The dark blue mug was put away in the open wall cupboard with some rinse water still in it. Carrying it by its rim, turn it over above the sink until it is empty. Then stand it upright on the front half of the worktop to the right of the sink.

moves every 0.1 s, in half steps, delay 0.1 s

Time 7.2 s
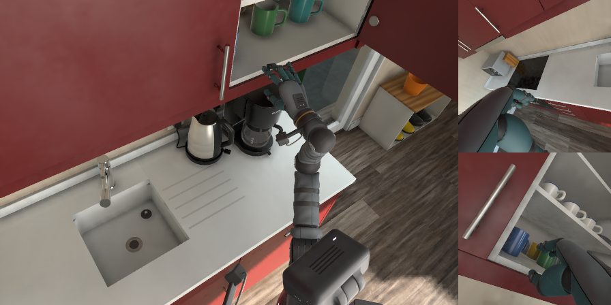C551 R546669442456558568483420558050t517551620i522614621m504618623r486617618l464621588e585718422 L493676283500600500599500484096t515512623i521394624m504394625r487393622l472396602e545685267

R502456496e500458500 L502458496e497458497
R503460497e501462501 L502460496e496460490
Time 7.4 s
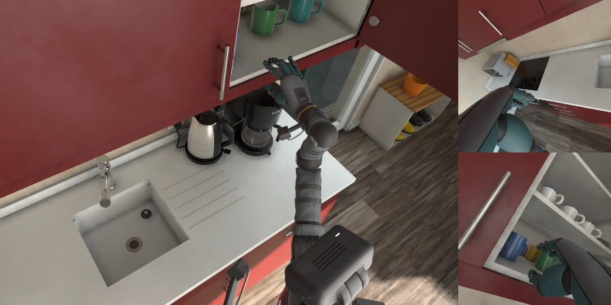C551 R546663442456558568483420558050t517551620i522614621m504618623r486617618l464621588e585711422 L493670283500600500599500484096t515512623i521394624m504394625r487393622l472396602e545678266

R503468497e501468504 L503468497e498462466
R503478494e501478504 L503480497e500472465
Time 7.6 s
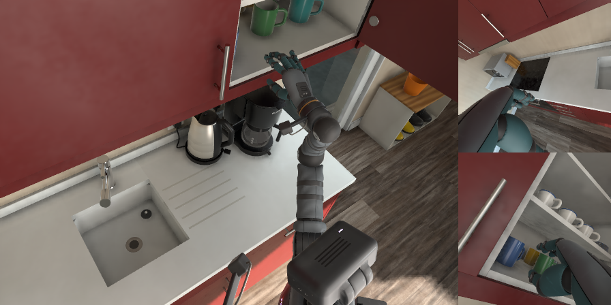C551 R546659442456558568483420558050t517551620i522614621m504618623r486617618l464621588e585709422 L493666283500600500599500484096t515512623i521394624m504394625r487393622l472396602e545676266

R503490494
hold
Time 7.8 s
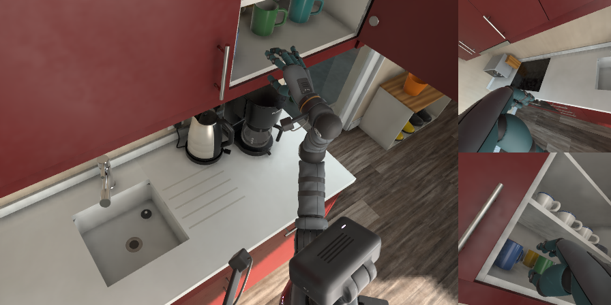C551 R546657442456558568483420558050t517551620i522614621m504618623r486617618l464621588e586706423 L493664283500600500599500484096t515512623i521394624m504394625r487393622l472396602e545672261

hold
L503498497
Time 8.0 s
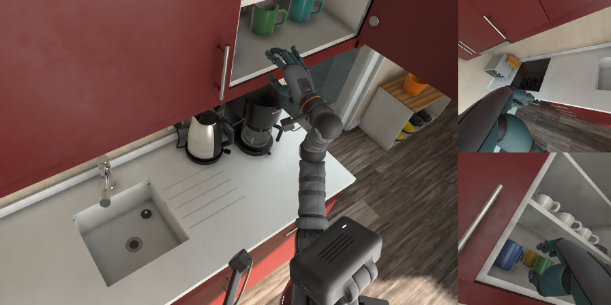C551 R546657442456558568483420558050t517551620i522614621m504618623r486617618l464621588e586706423 L493664283500600500599500484096t515512623i521394624m504394625r487393622l472396602e545672261

hold
R502496496
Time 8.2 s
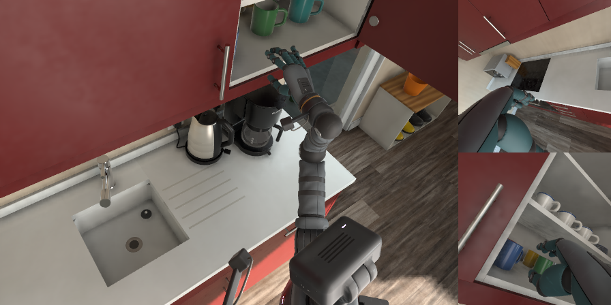C551 R546657442456558568483420558050t517551620i522614621m504618623r486617618l464621588e586706423 L493664283500600500599500484096t515512623i521394624m504394625r487393622l472396602e545672261

R493492504496498498500
R484490515493496496500
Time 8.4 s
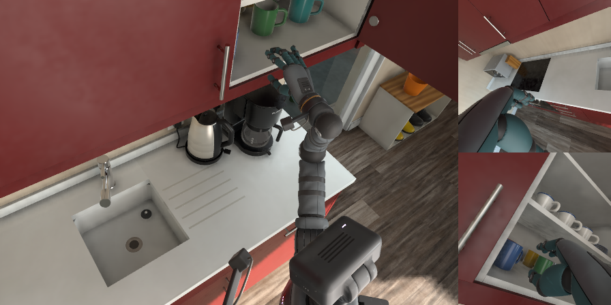C551 R546657442456558568483420558050t517551620i522614621m504618623r486617618l464621588e586706423 L493664283500600500599500484096t515512623i521394624m504394625r487393622l472396602e545672261

R474488527489494494500
R462484538486494494500
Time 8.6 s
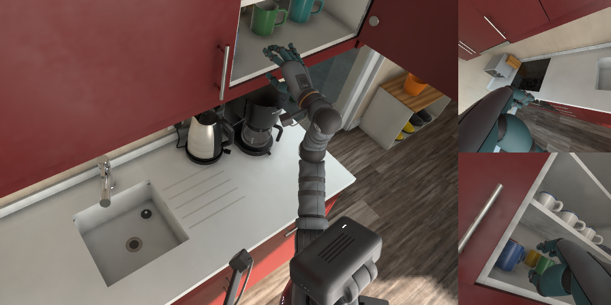C551 R543656445456562565480423560050t517551620i522614621m504618623r486617618l464621588e584704422 L493664283500600500599500484096t515512623i521394624m504394625r487393622l472396602e545672261

R453480549483492491500
R446480556482492489500
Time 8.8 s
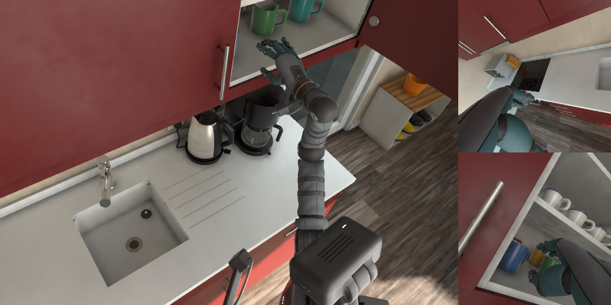C551 R539655449456566561478426564050t517551620i522614621m504618623r486617618l464621588e583702421 L493664283500600500599500484096t515512623i521394624m504394625r487393622l472396602e545672261

R444484560485492490500
R448492562488494493500
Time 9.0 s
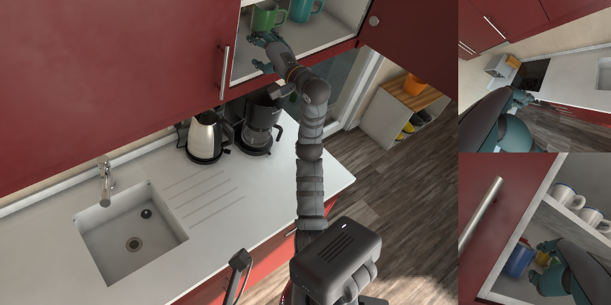C551 R533653455457572554472432568050t517551620i522614621m504618623r486617618l464621588e580698418 L493664283500600500599500484096t515512623i521394624m504394625r487393622l472396602e545672261

R459500555494496497500
R469504546499498499500
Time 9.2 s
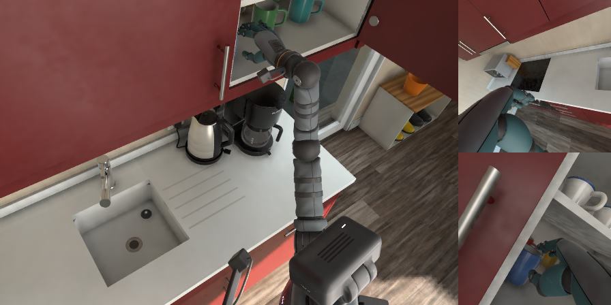C551 R527652462459577549468437571050t517551620i522614621m504618623r486617618l464621588e576693415 L493664283500600500599500484096t515512623i521394624m504394625r487393622l472396602e545672261

R479506533
R485504522
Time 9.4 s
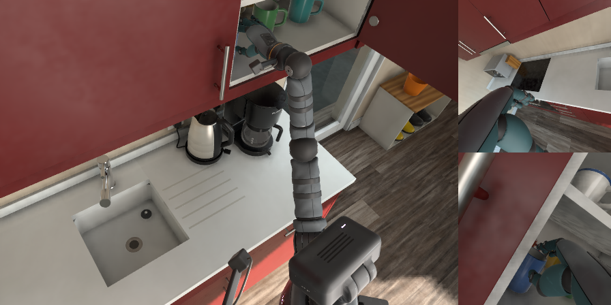C551 R523653467459578548466439571050t517551620i522614621m504618623r486617618l464621588e574691413 L493664283500600500599500484096t515512623i521394624m504394625r487393622l472396602e545672261

R490502515
R491502511
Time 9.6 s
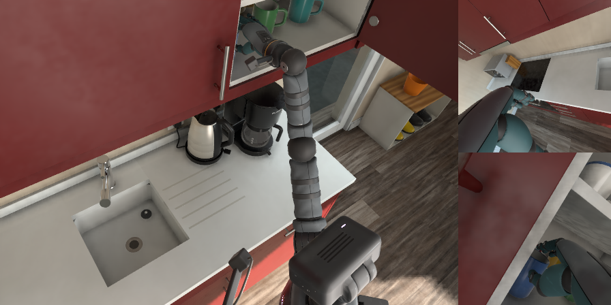C551 R521654470459578548467438571050t517551620i522614621m504618623r486617618l464621588e572691412 L493664283500600500599500484096t515512623i521394624m504394625r487393622l472396602e545672261

R497502506
hold
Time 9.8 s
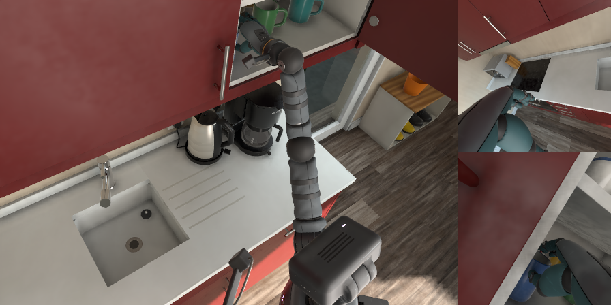C551 R520654472459577548467438571051t517551620i522614621m504618623r486617618l464621588e571691412 L493664283500600500599500484096t515512623i521394624m504394625r487393622l472396602e545672261

Rt500501499
hold
